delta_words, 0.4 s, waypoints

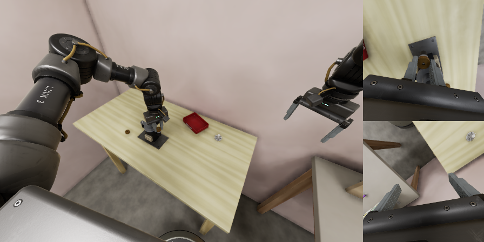R 422 344 318, 0 100 0, -54 0 84, 110. L -125 553 498, 0 100 0, -88 0 -47, 26. Base. Camera 675, 0 71 71, 100 0 0

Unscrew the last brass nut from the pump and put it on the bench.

R left 1 tipaway 0 L up 1 ccw 56 close 12 B500500500
